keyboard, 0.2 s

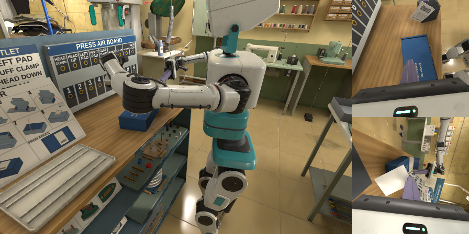R -76 361 1096, -38 24 -89, -13 -97 -20, 0. L -219 383 863, 11 82 57, 98 0 -19, 0. Base. Camera 525, 1 49 87, 100 -3 0

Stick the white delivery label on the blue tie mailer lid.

R> a18 s39 k1 e9
